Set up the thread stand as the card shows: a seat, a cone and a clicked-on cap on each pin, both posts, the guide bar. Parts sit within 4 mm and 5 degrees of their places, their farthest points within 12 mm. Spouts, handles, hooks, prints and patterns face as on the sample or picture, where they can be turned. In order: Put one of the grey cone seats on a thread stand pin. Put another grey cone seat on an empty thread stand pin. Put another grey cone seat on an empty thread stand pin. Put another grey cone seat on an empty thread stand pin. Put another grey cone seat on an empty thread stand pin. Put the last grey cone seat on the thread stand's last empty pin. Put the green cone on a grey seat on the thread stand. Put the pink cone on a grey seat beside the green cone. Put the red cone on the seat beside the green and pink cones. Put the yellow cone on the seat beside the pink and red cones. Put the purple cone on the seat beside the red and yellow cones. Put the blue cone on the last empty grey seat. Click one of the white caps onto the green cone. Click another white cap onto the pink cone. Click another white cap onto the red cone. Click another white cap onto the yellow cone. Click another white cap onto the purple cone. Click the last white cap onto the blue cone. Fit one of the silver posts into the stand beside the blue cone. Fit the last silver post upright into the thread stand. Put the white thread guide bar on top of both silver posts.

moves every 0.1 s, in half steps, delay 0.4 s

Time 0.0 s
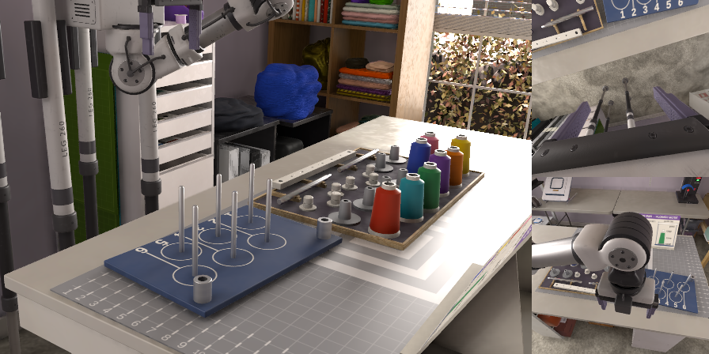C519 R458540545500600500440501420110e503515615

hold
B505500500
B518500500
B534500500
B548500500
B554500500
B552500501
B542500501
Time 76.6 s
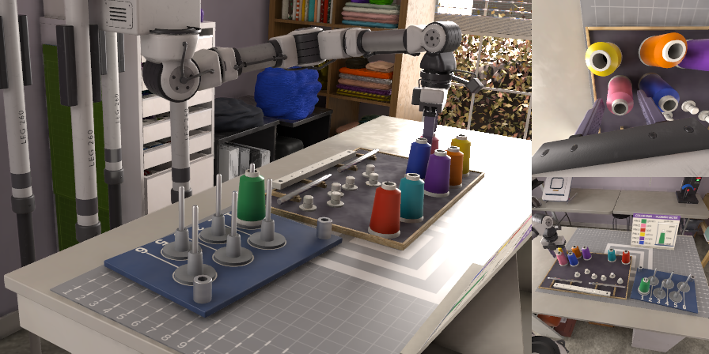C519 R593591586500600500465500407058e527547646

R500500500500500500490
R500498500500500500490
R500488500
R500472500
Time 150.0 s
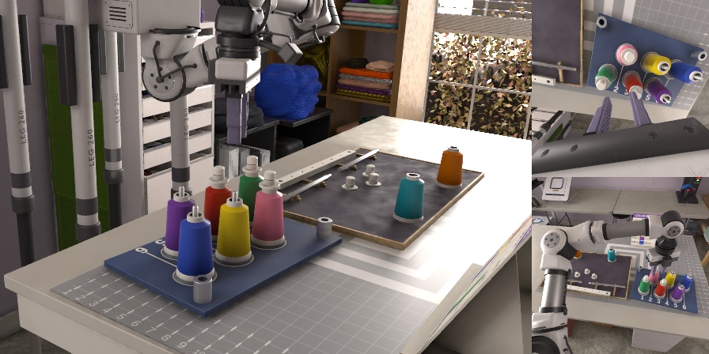C519 R492566492500600500481500402032e526523575

R577534583
R577534583
R577534583
R574534584
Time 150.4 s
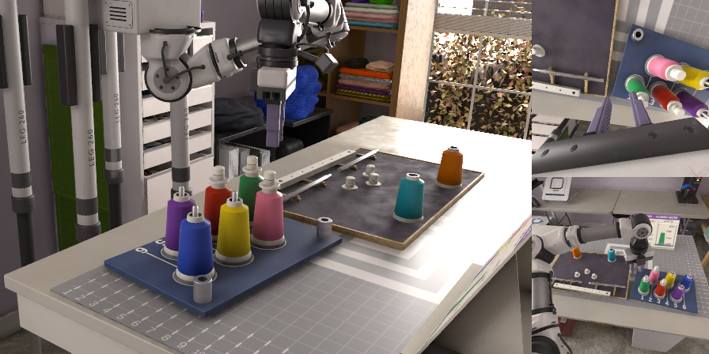C519 R508572509500600500481500402032e533528595

R574536584
R573540581
R571544578
R564548569
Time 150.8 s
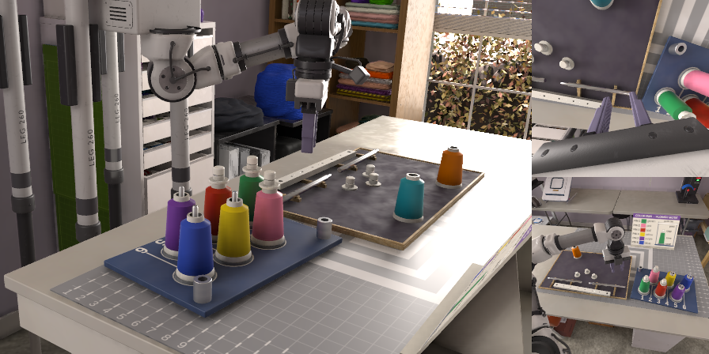C519 R524579526500600500481500402032e535535615

R548546553
R528538532
R511526513
hold
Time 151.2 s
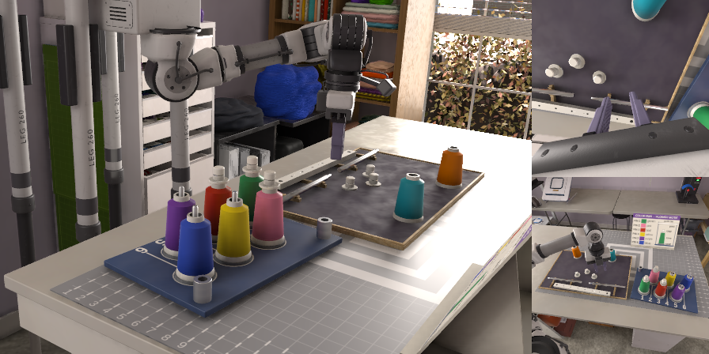C519 R539588543500600500481500402032e533542632

hold
hold
R500506500
R502516501
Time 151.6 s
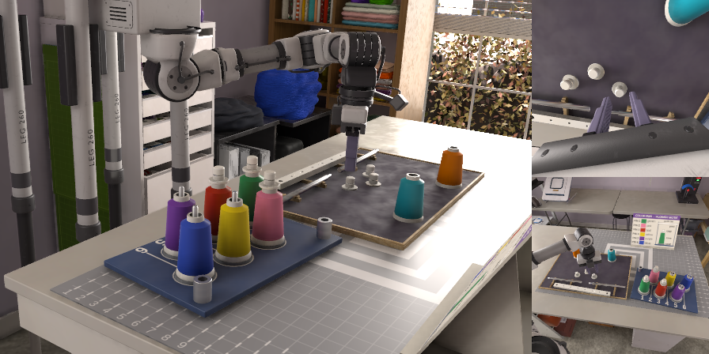C519 R546595550500600500481500402032e531547639

R502530501
R502538501
R500534500
R500522500
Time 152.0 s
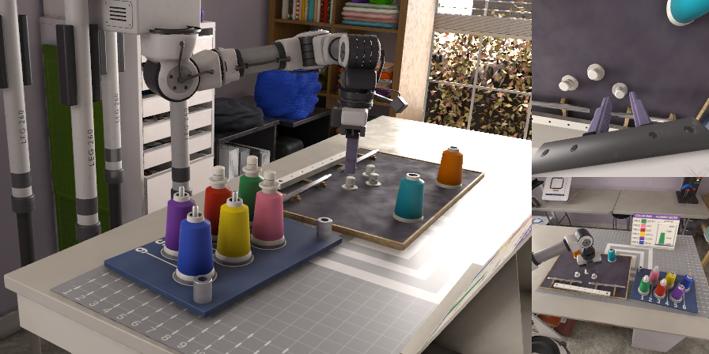C519 R546597550500600500481500402032e531547639

R500510500
R500504500
hold
R500500500500500500468
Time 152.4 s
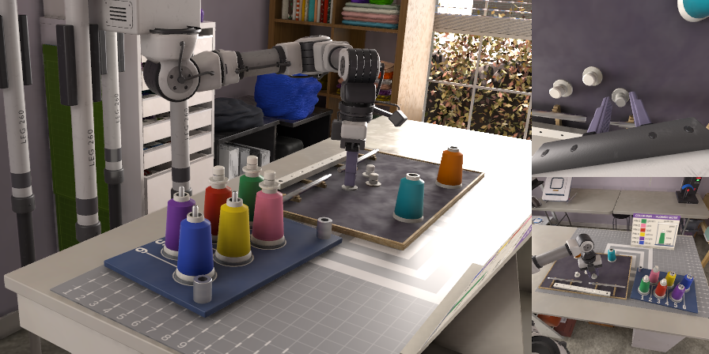C519 R546603551500600500481500402032e531551640

R500500500
hold
hold
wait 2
R500494500
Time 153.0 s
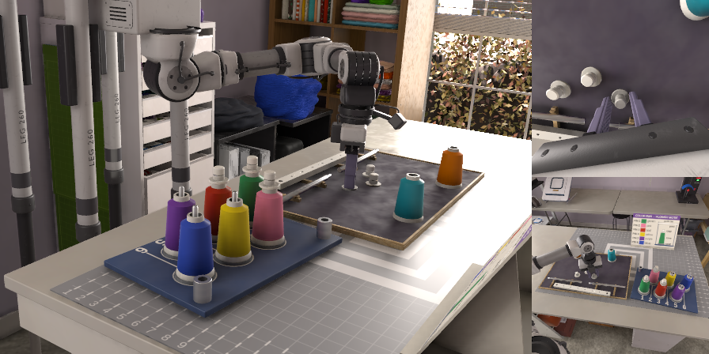C519 R546604551500600500481500402032e531551640

R498482499
R494462490
R484440475
R473428455
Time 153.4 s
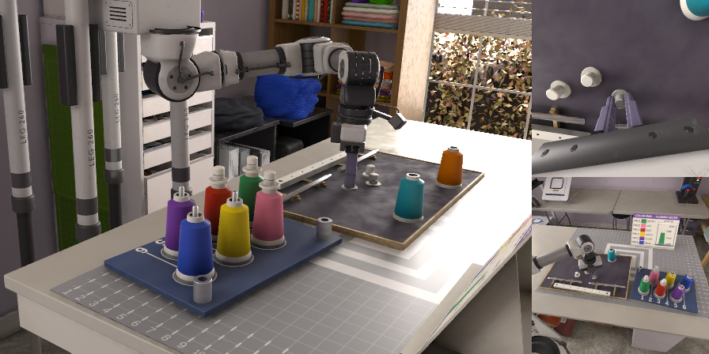C519 R546604551500600500481500402017e531551640

R460430438
R452440422
R446450414
R443460410
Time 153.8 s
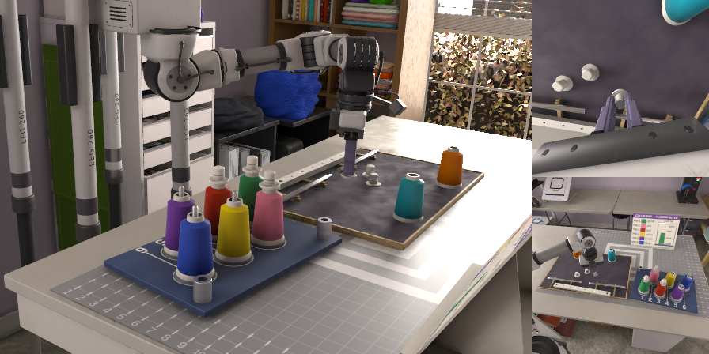C519 R544595547500600500481500402017e532548638

R443466407
R441470406
R441472406
R441472406
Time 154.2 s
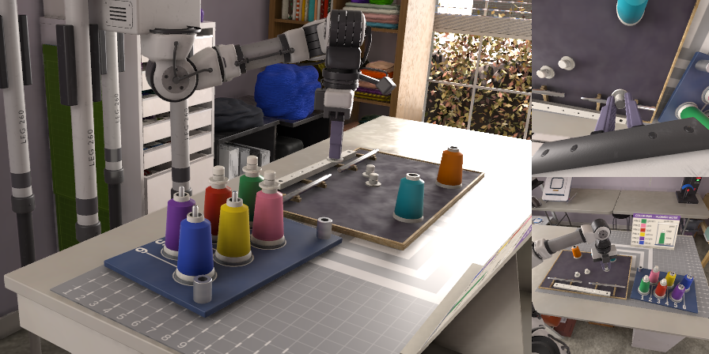C519 R534583531500600501481501402017e535539623

R441472406
R441472406
R443474407
R443474407
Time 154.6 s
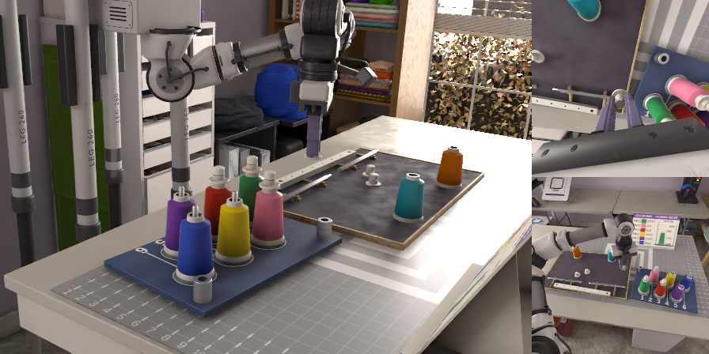C519 R522577512500600501481501402017e535534603

R441474406
R442478404
R442486404
R445500411
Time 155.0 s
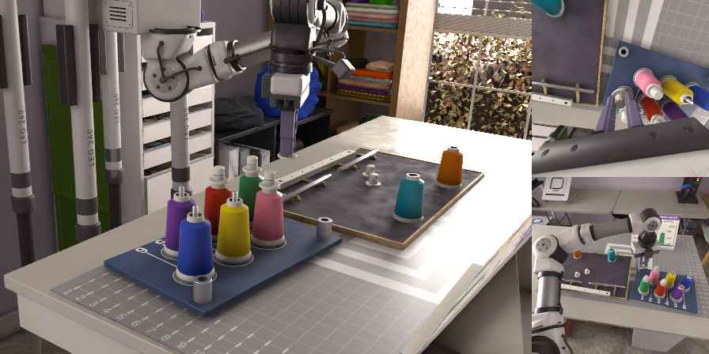C519 R510571493500600501481501402017e531529582

R451516424
R467528444
R483532469
R494524490
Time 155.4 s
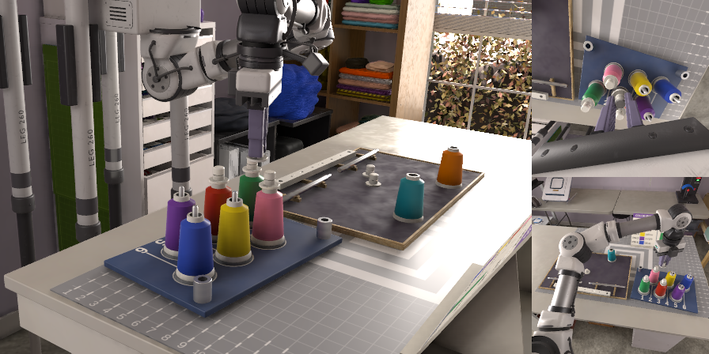C519 R497567474500600501481501402017e521527562

R498512499
R500502500
hold
hold
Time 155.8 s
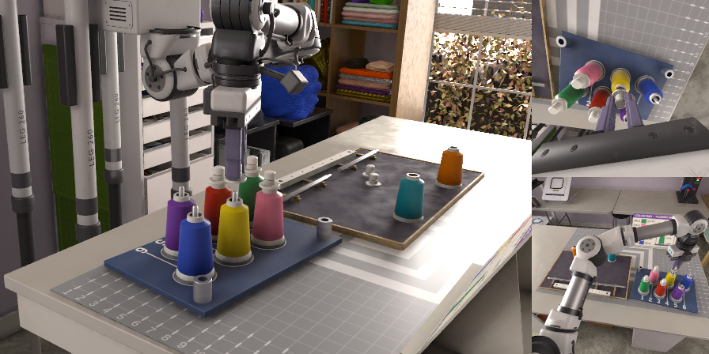C519 R491573464500600501481501402017e514530550

R500506500
R501514503
R501518503
R500518500
R500518500
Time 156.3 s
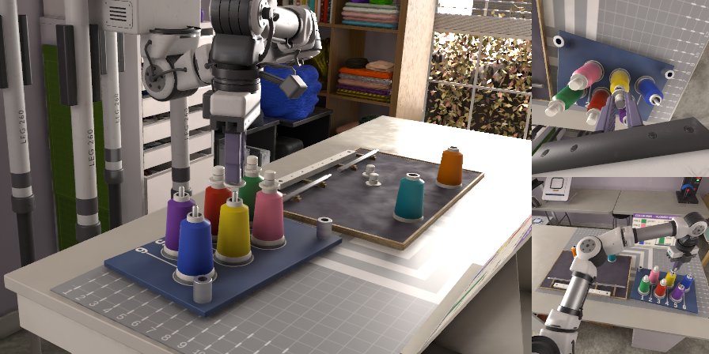C519 R491573464500600500481500402017e515531550

R500522500
R500524500
R500524500
R500528500500500500500
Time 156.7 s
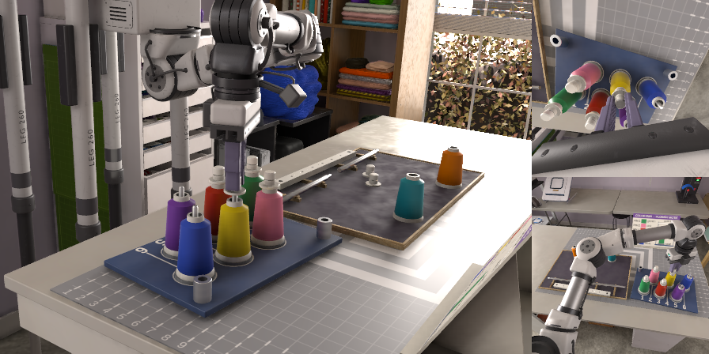C519 R491577464500600500481500402017e515532550

R503532499
R501528498
hold
R501526498
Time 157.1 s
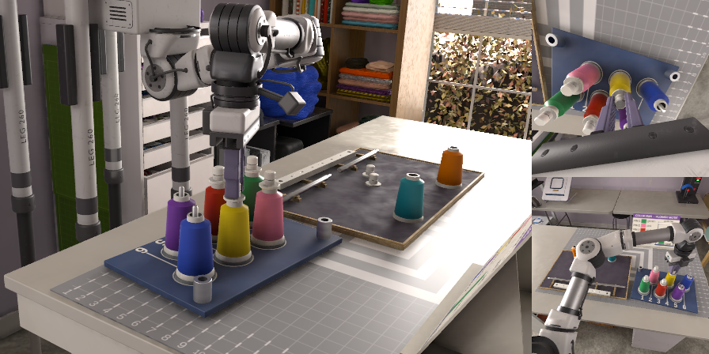C519 R491580464501600499481500402018e516533550

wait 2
R501520498
R501512498
R501504498
R501498498
hold
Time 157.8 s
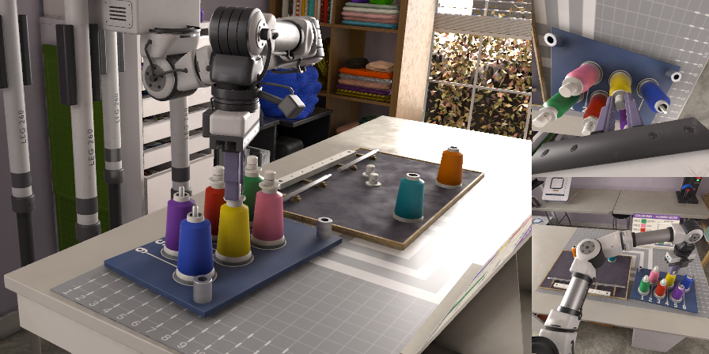C519 R491580464500600500481500402017e516534550

hold
R501498498498500499515
hold
hold
hold
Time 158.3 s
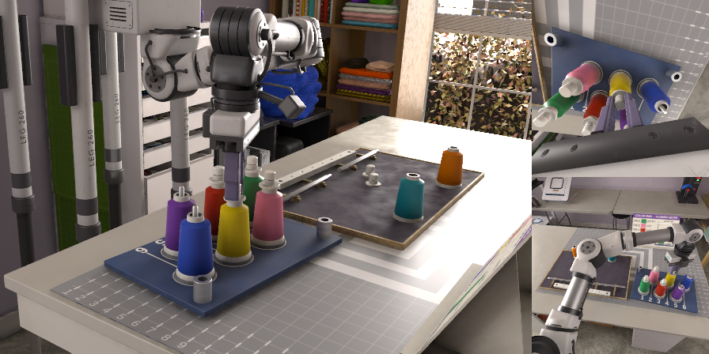C519 R491580464500600500481500402017e516534550

hold
hold
R500492500
R500480500
R501464503
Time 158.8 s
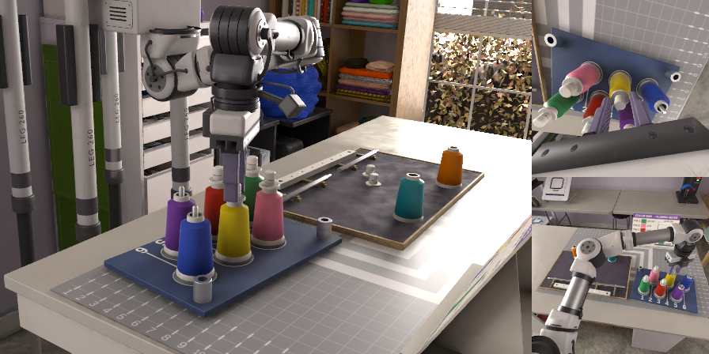C519 R491580464500600500481500402032e516534550

R503450506
R515450522
R533464547
R551486571e542484572
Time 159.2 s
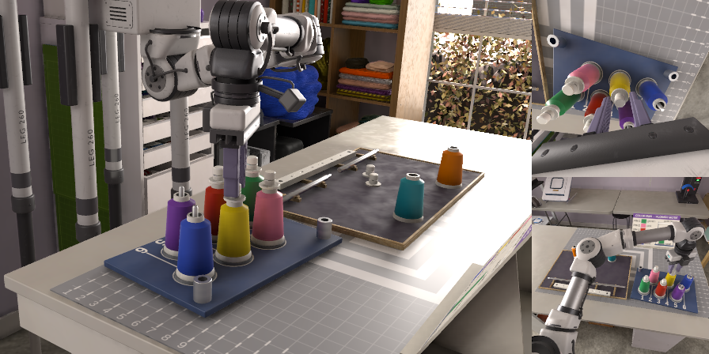C519 R491577464501600500481500402032e516533550

R561500586
R566512593
R568522594
R567526592502500501500
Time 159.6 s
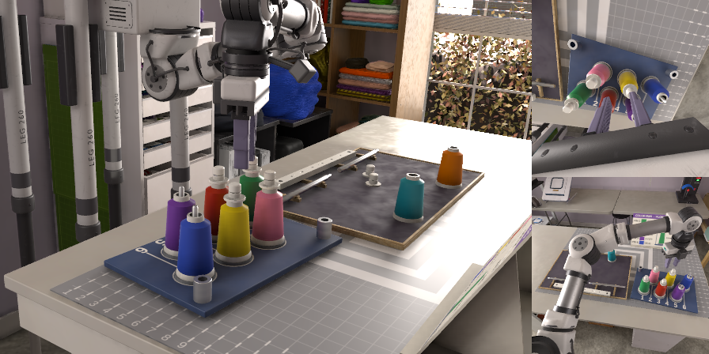C519 R496569470501600500481500402032e517528555

R567526592
R566526593
R566528593
R565528592
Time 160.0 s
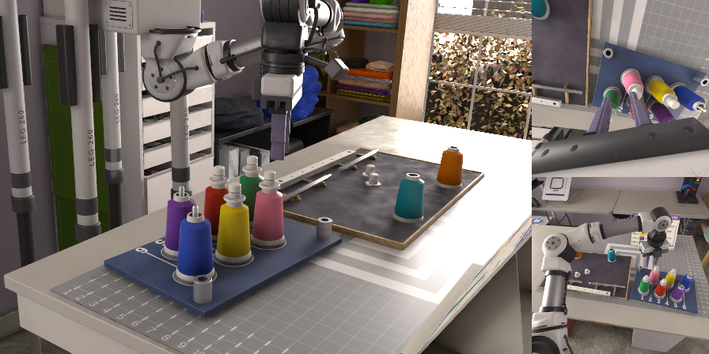C519 R510572489501600499481500402032e528528574

R565528592
R566526593
R567526592
R567528592
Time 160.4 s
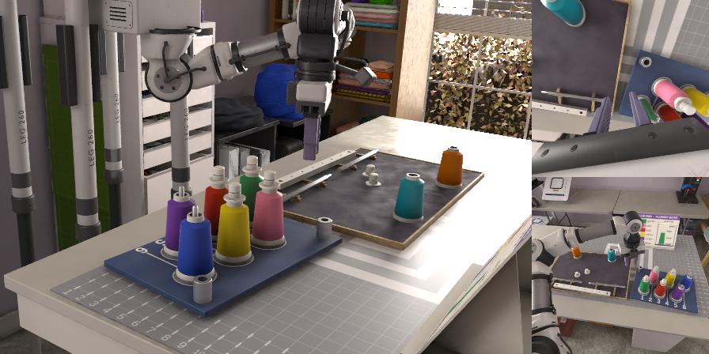C519 R523577508500600499481500402032e534532595

R566528593
R566528593
R565530592
R563534587
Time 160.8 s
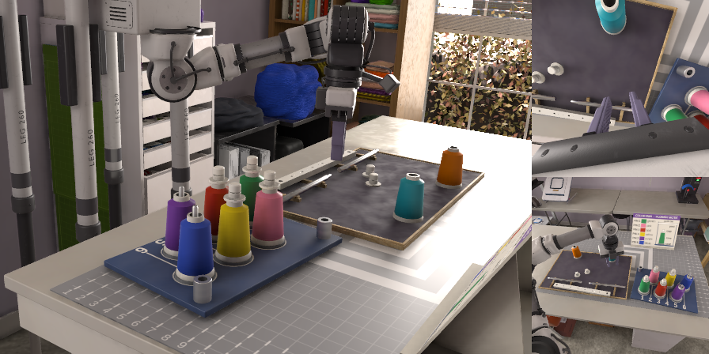C519 R537582527500600499481499402032e535537615

R558536579
R545534563
R526530538
R513520517
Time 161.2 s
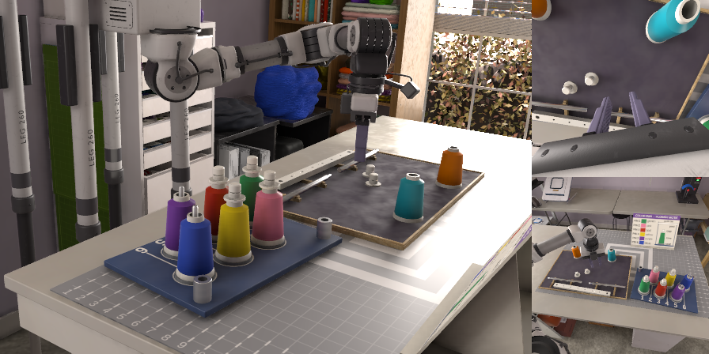C519 R551589546500600500481500402032e533542632

R506508506
hold
hold
hold
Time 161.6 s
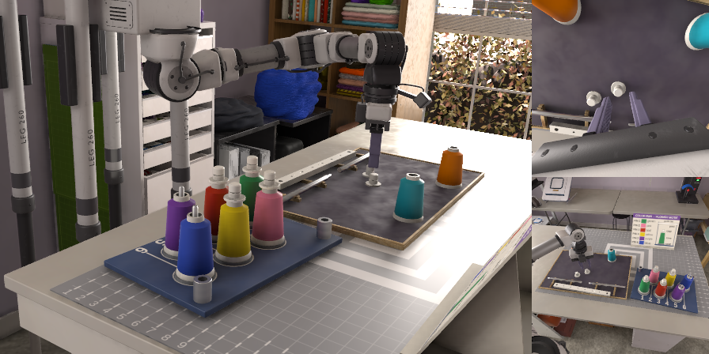C519 R559595557500600500481500402032e530547642

R498508499
R498516499
R500530500
R500538500
R500534500
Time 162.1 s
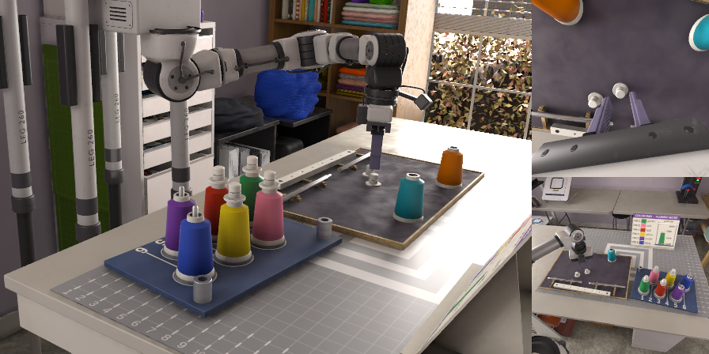C519 R559596557500600500481500402032e530548643

R500524500
R500512500
hold
hold
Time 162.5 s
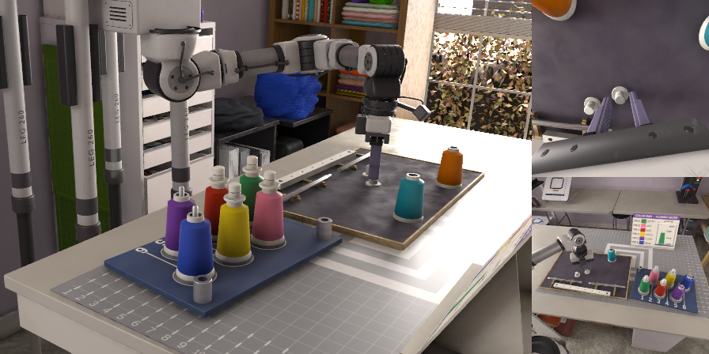C519 R559602557500600500481500402032e530550643

R500500500500500500468
hold
hold
hold
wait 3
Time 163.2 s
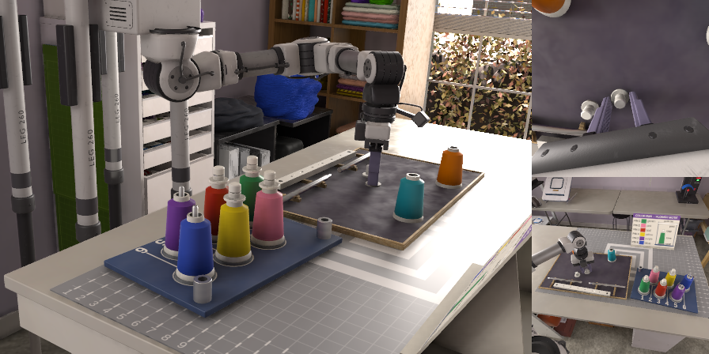C519 R559604557500600500481500402032e530552643

hold
R500492500
R500480500
R496458495
R489434487
R475416474
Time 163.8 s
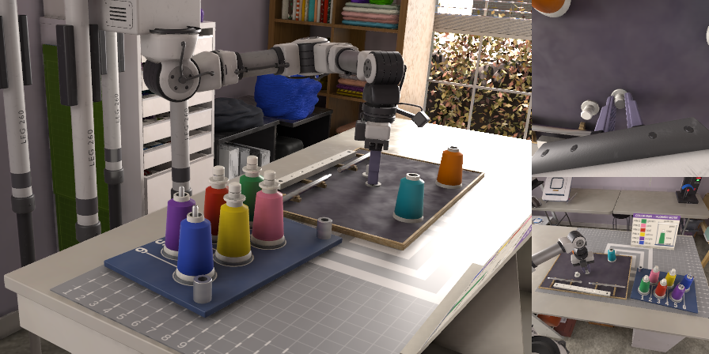C519 R559604557500600500481500402017e530552643

R461412459
R446422446
R437438434
R430454425
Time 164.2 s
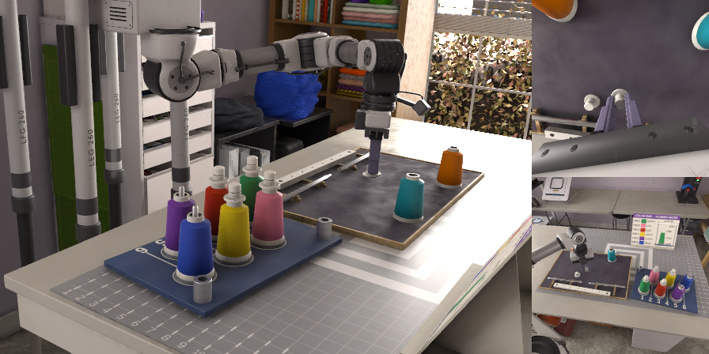C519 R558596556500600500481500402017e530548642

R424468420
R420478418
R420484418
R420486418
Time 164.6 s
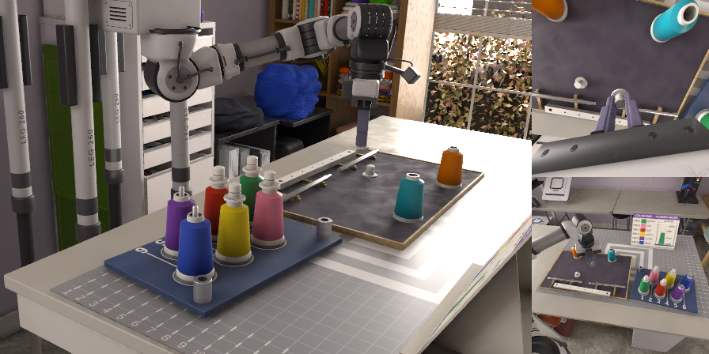C519 R548580546500600500481500402017e531538634

R420486418
R420486418
R421488416e490474409
R420488418
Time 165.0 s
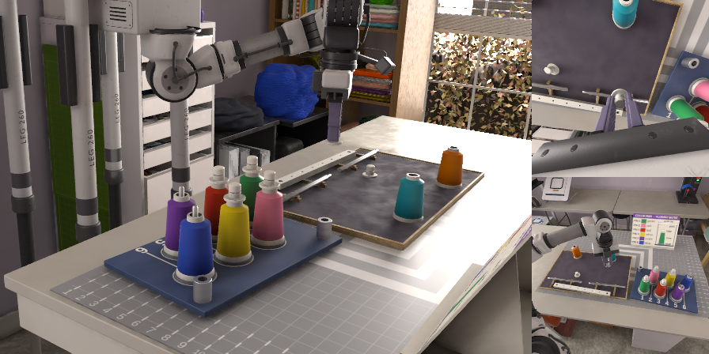C519 R532575530500600500481500402017e533533619

R420486418
R420486418
R420486418
R420488418
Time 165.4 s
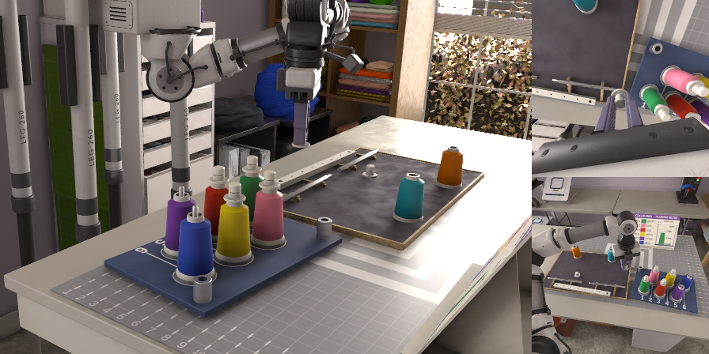C519 R515572513500600500481500402017e533528600

R420488418
R420492418
R421496416
R426504421
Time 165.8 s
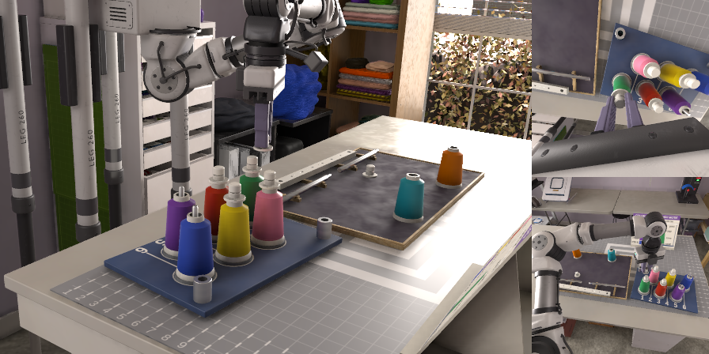C519 R499569496500600501481501402017e528524580

R432516429
R449526448
R471530470
R489522487
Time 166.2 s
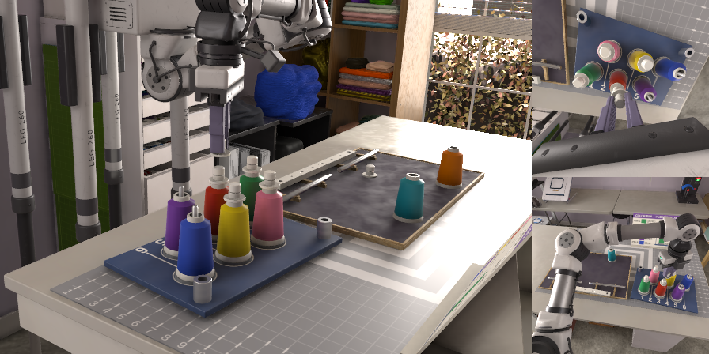C519 R483568479500600501481501402017e518523561

R498512496
hold
hold
hold
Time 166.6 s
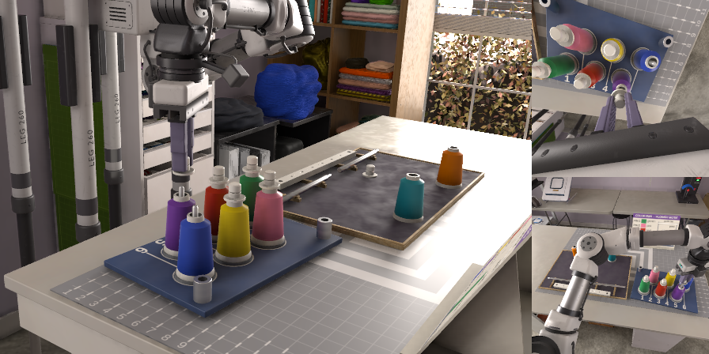C519 R472572468501600500481501402017e510525549

R501506503
R501512505
R500516504
R501518503
R500520500
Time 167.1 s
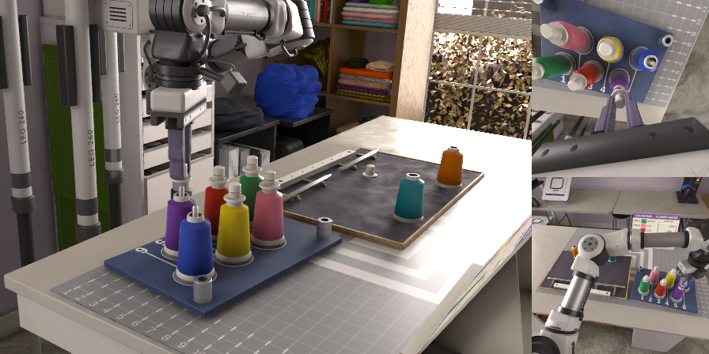C519 R471574467500600500481500402017e511526548

R500522500
R500524500
R500522500
R500524500
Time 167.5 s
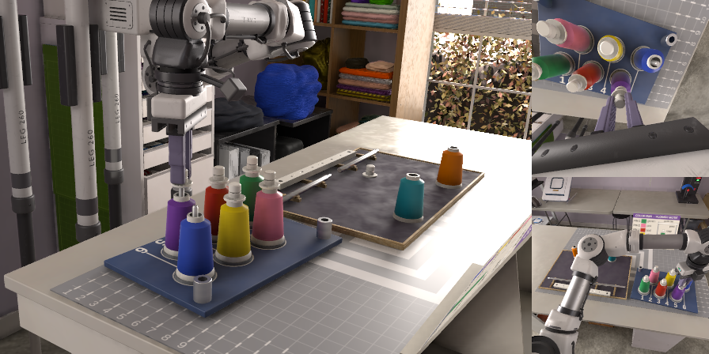C519 R471577468501600500481500402017e512527549

R500530500
R502528501
R502526501502500501500
hold
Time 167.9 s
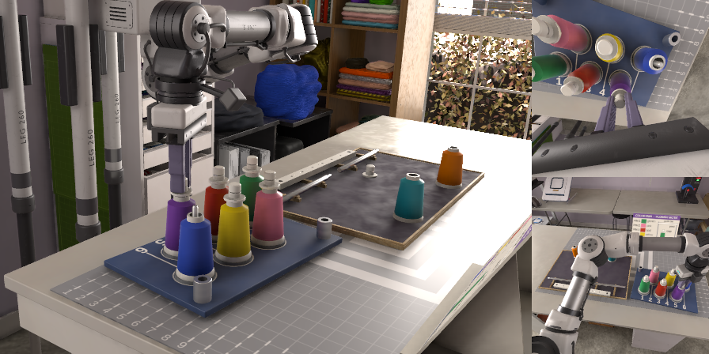C519 R471579468501600499481499402017e512528549

hold
R502518501
R502512501
R502504501
R502498501
hold
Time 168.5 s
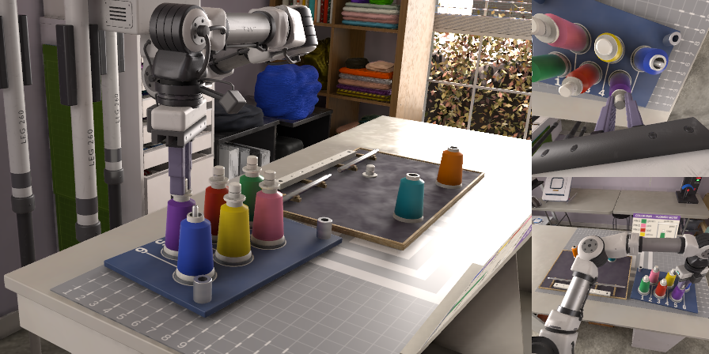C519 R471580468500600499481499402017e512529548

R502496501
hold
hold
R502496501500500500515
hold
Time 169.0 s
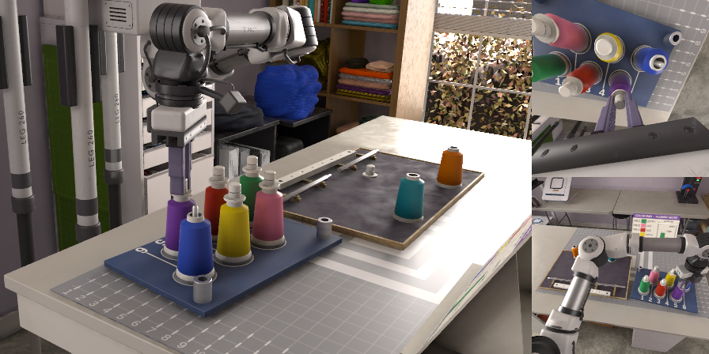C519 R471580468500600500481500402017e512529548

hold
hold
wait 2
R500494500
R500482500
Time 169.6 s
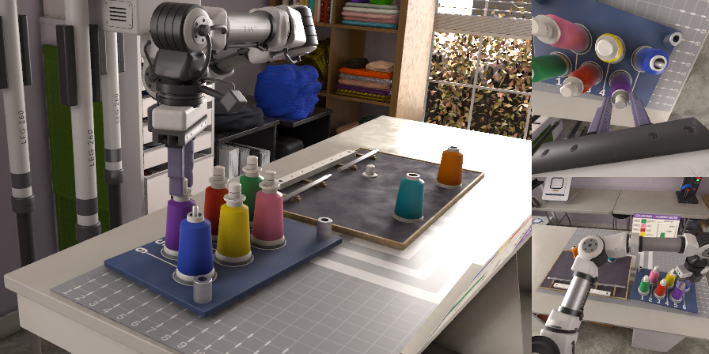C519 R472580468500600500481500402032e512529549

R503460506
R508436514
R523432529
R540444546
R555472564e546502561
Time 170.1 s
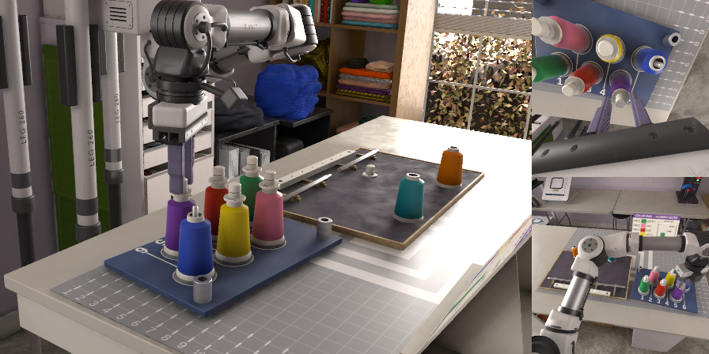C519 R472578468500600500481500402032e512528549

R566498577e558520575
R571516585
R574520588
R572520587
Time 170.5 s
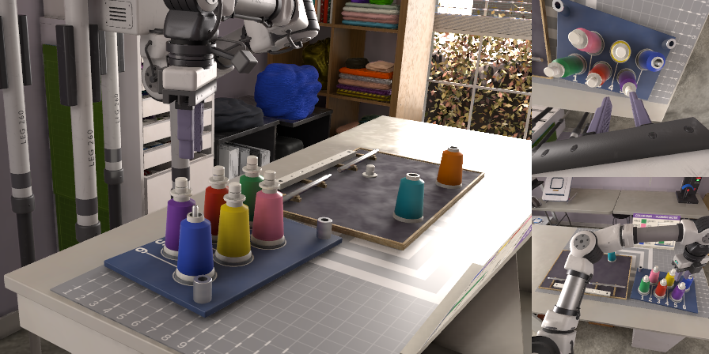C519 R476566473500600500481500402032e514523555

R572522587
R573522586
R573522586
R572522587
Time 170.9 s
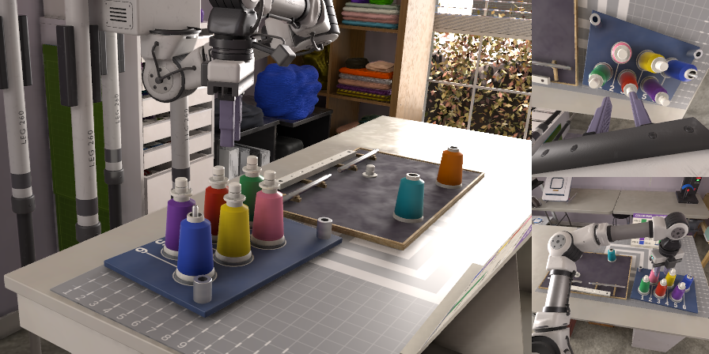C519 R490567490500600499481499402032e526526572

R572522587
R574520588
R575520587
R573520586e490506598
